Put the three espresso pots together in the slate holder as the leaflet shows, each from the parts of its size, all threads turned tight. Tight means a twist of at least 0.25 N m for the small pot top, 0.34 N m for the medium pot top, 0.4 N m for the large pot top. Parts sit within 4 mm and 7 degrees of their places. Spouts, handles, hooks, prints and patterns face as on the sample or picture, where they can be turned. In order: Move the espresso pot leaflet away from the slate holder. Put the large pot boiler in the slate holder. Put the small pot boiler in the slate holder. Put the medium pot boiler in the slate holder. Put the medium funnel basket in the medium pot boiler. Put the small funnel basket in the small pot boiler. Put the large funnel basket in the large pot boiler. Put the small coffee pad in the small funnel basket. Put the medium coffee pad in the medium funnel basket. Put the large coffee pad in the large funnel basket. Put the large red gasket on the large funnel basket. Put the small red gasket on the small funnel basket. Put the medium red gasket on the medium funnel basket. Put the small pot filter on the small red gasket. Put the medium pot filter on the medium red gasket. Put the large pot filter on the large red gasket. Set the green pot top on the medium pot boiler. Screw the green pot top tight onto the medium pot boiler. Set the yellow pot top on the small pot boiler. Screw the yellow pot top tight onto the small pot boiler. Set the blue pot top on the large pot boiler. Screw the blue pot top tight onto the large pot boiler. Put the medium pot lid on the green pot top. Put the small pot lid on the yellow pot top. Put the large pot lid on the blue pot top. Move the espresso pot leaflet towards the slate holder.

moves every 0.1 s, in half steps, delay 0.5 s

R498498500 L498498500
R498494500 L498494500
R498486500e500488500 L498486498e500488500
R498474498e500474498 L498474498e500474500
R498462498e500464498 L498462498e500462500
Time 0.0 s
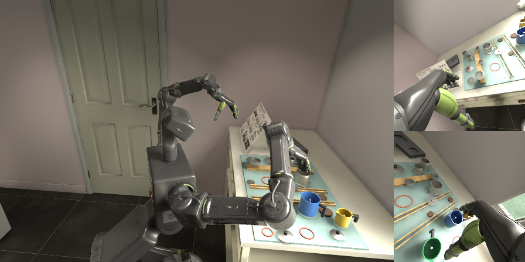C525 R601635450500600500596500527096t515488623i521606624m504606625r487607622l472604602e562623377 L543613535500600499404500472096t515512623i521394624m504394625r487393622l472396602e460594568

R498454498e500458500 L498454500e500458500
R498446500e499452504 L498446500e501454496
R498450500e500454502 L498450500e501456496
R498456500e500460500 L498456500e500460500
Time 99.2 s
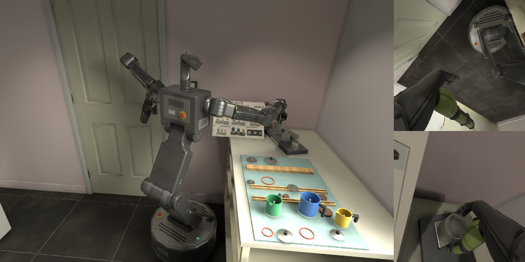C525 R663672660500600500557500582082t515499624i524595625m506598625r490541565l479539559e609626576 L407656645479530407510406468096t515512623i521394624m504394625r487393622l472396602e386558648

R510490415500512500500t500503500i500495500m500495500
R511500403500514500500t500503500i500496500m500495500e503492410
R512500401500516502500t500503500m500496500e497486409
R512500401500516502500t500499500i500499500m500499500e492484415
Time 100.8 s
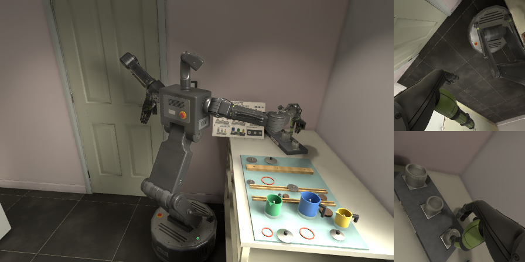C525 R670663599500600501581499558045t515517624i524577625m506577625r490540567l478539560e603612524 L407656644479530407510406468096t515512623i521394624m504394625r487393622l472396602e386558648

B495500492
B487500480
R496496496500502500500 B479501466
B471502453
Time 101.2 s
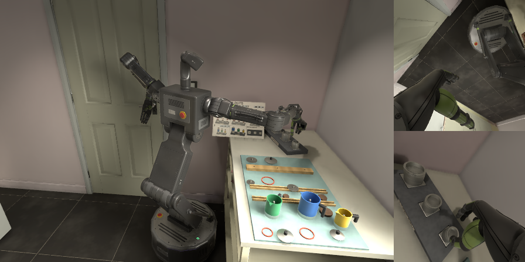C525 R670663598500600500582500558045t515517624i524577625m506577625r490540566l478539559e603611524 L407656644479530407510406468096t515512623i521394624m504394625r487393622l472396602e386558648

B464502442
B460502434
B458503430
B456503428
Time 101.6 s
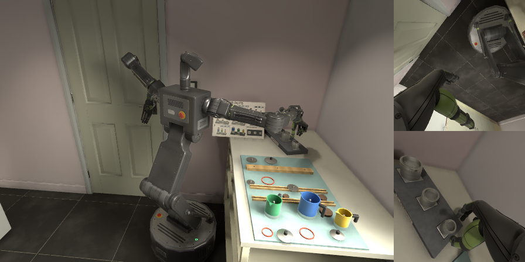C525 R668663584500600500585500553045t515517624i524577625m506577625r490540566l478539559e597611513 L408656645474529408509406467096t515512623i521394624m504394625r487393622l472396602e387557650

B457503429
B460503434
B464503442
B470502451
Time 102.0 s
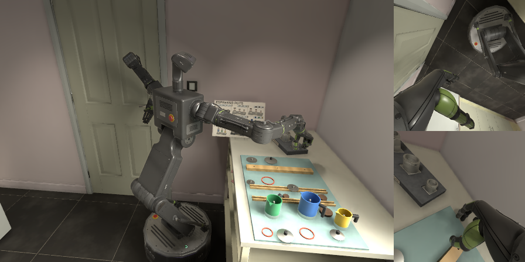C525 R653663534500600500594500535045t515517624i524577625m506577625r490540566l478539559e570611479 L410656644457530415502406466096t515512623i521394624m504394625r487393622l472396602e391557654

B478501463
B486500477
B495500491
hold
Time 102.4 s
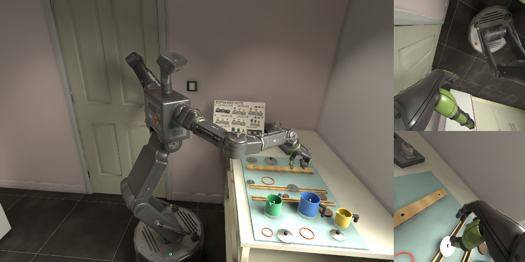C525 R627663487500600500599500515045t515517624i524577625m506577625r490540566l478539559e535611451 L411656644440530426495406466096t515512623i521394624m504394625r487393622l472396602e395558658

hold
hold
hold
hold
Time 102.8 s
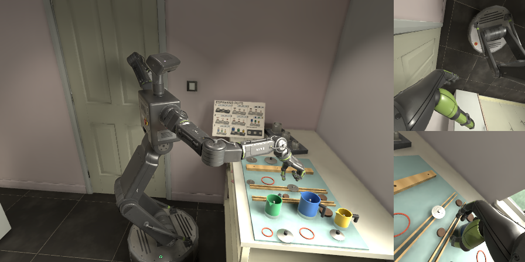C525 R614663470500600500600500507045t515517624i524577625m506577625r490540566l478539559e520612442 L412656644435530430492406467096t515512623i521394624m504394625r487393622l472396602e397558659

hold
hold
hold
R501516502
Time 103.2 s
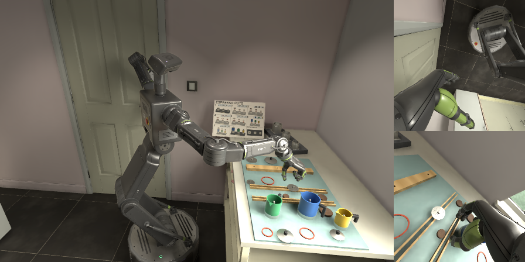C525 R616663471500600500600500507045t515517624i524577625m506577625r490540566l478539559e521611442 L413656645435530430493406467096t515512623i521394624m504394625r487393622l472396602e397558659

R499538503
R500560504500498500500
R500572504
R500564504
